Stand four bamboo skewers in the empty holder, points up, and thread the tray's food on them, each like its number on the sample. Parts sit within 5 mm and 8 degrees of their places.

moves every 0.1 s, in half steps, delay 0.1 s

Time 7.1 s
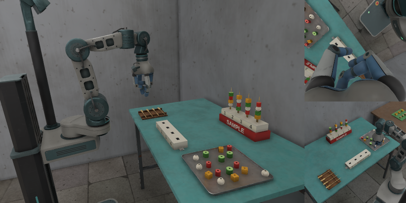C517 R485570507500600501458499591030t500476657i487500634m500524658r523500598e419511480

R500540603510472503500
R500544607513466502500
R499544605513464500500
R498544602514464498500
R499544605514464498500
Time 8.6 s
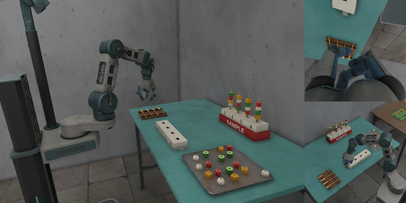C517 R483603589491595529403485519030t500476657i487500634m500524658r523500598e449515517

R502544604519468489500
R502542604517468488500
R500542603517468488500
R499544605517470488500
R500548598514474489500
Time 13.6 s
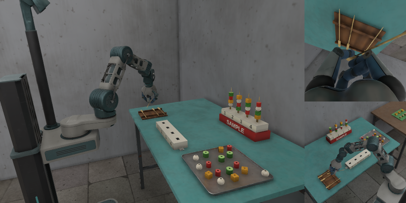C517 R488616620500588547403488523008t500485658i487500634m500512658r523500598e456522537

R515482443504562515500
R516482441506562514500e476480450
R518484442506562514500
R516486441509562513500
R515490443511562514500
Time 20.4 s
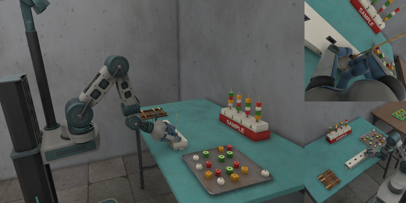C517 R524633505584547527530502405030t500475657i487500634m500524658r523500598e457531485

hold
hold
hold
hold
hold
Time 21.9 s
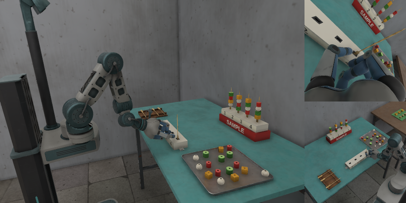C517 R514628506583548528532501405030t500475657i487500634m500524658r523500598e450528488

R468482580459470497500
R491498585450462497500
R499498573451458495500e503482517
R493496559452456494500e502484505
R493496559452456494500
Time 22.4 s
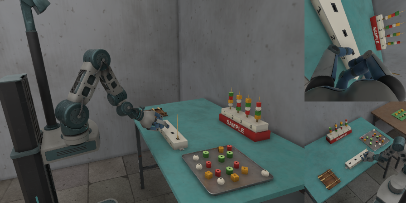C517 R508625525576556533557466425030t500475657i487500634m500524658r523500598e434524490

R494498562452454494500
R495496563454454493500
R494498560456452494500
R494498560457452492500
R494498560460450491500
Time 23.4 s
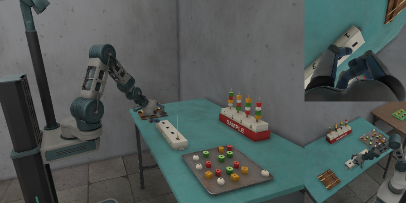C517 R504624557554574540566433534030t500475657i487500634m500524658r523500598e440519497

R494498560468444488500
R494496560469444487500
R494496560472442488500
R496498561473442487500
R496498561475440487500
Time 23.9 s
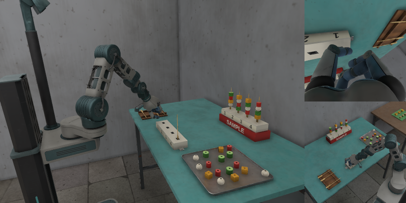C517 R502623573540581543529444578030t500475657i487500634m500524658r523500598e445520504

R494498562478440487500
R494498560480440486500
R494498560480440486500
R494498560482438487500
R494496560485438486500
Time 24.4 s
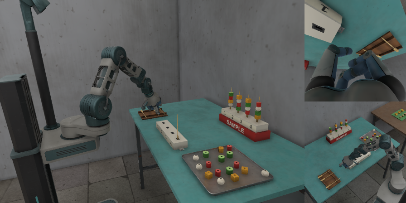C517 R500623590526585545474461589030t500475657i487500634m500524658r523500598e450523513

R494498560486438484500
R494498560488438485500
R496498561489436486500
R497498559492436485500
R494498560495436484500e524532537
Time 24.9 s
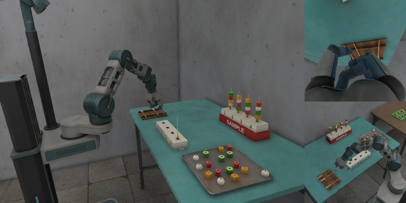C517 R498623606511588546425478562030t500475657i487500634m500524658r523500598e457528523

R494498562496438485500
R494498560498438486500
R494498560500436487500
R494498564503436486500
R494500569504438484500
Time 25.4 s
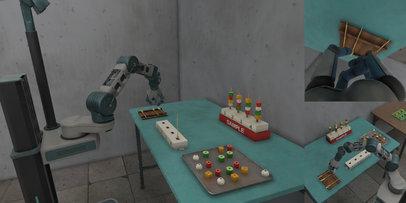C517 R496622620498589546402490515030t500475657i487500634m500524658r523500598e464536535

R493512577505448487500
R492524579504460491500
R494536557503478495500
R496542530
R500528509
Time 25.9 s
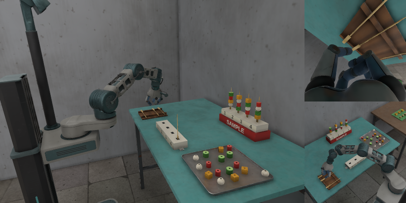C517 R494628639487589544404500473030t500475657i487500634m500524658r523500598e469549551

R502510501
R500502500502500501500
hold
hold
R500498500
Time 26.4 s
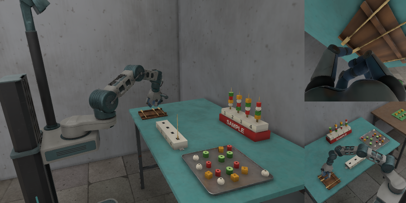C517 R494631640487588545404500473030t500475657i487500634m500524658r523500598e470551552

hold
hold
hold
R500514500
R501526498
R501534498
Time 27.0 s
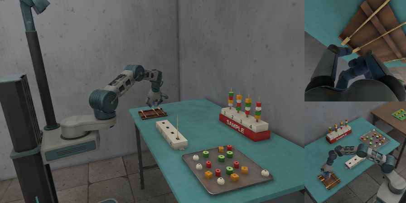C517 R494631640487588545404500473030t500475657i487500634m500524658r523500598e470552553

R501532498498500499500
R500526500
R500522500
R500512500
R500504500
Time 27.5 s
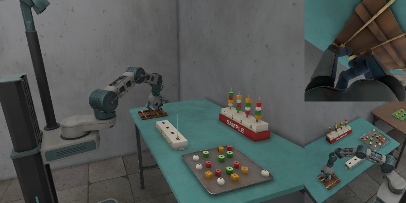C517 R494639640487589545404500473030t500475657i487500634m500524658r523500598e471555554

hold
hold
Rt500511500m500493501
hold
Rm500493501
Rm500492499
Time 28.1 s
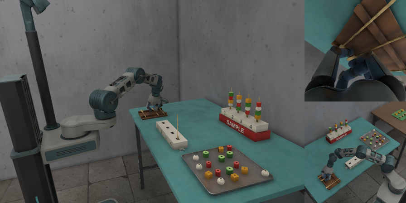C517 R494640640487589545404500473018t500483658i487500634m500520659r523500598e471555554

hold
hold
Rm500494498
Rm500491497
Rm500489496
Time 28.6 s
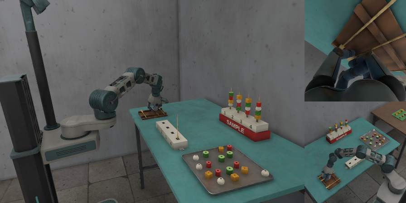C517 R494640640487589545404500473010t500486658i487500634m500514658r523500598e470555554

Rt500503499m500489495
Rt500505498
Rt500508497m500491495
R500496500
R500474500
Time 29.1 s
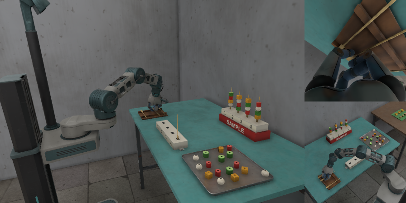C517 R494640640487589545404500473008t500484658i487500634m500511658r523500598e470555554

R502448496500502500500
R503422481499512502500
R505410464497524505500
R509422451497542510500e480442445
R510448449497556514500
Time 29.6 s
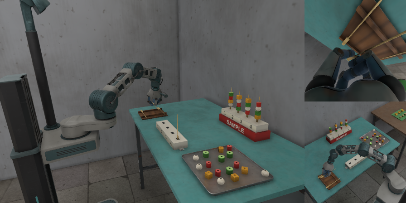C517 R495625636490589545402498482007t500485658i487500634m500512658r523500598e468545548

R507466450496562516500
R508474453497562514500
R508478453500562513500
R509480451502562514500
R507480450504562513500
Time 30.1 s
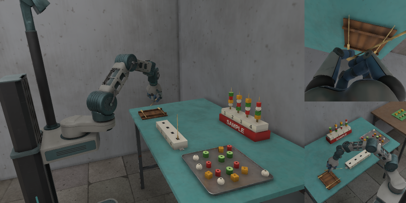C517 R498615623504589546408486536007t500485658i487500634m500512658r523500598e461533535

R507482450506562514500
R508484448509562513500
R510488449511562514500
R507490450511560514500
R508490448513560513500
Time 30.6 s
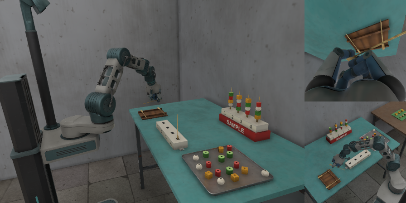C517 R501610609519587546445471578007t500485658i487500634m500512658r523500598e454524524

R511492447516560513500
R508494448518560513500
R508498448518560513500
R508498448521560513500e479492467
R508500448522558513500e479494462
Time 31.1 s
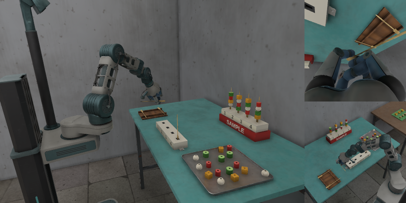C517 R503609595533583544497454589007t500485658i487500634m500512658r523500598e447519514

R509502446525558513500
R510504449526558511500
R510504449528556512500
R509506446529556513500
R509506446530556511500
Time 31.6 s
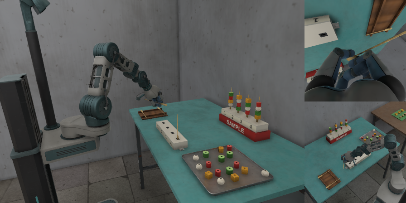C517 R506609581547578541546438564007t500485658i487500634m500512658r523500598e442517506

R508506448533554510500
R508506448534552508500
R508506448536552509500
R510506449538552510500
R510506449540550509500
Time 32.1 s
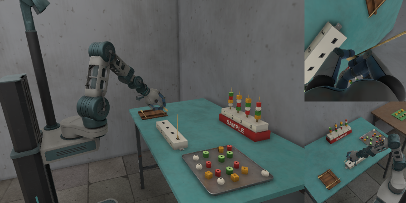C517 R509610567560571538572432513007t500485658i487500634m500512658r523500598e439516501

R509506446541550507500
R509508446541550507500
R510508449544548506500
R510506449545546505500e489514495
R509506446545544505500e488514492
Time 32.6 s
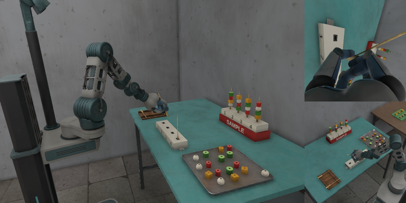C517 R512612553571562533570444455007t500485658i487500634m500512658r523500598e437517498

R508504448547542504500e493512496
R510508449549542505500
R511508447550542503500
R510510440550540503500
R511520434546534503500
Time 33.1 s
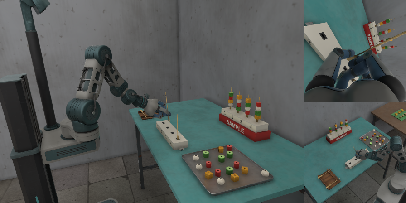C517 R515613539581552528545476414007t500486658i487500634m500512658r523500598e435520497

R514530431538526501500
R511538447522514500500
R506540470507506499500
R502526487
R500510496500500500500
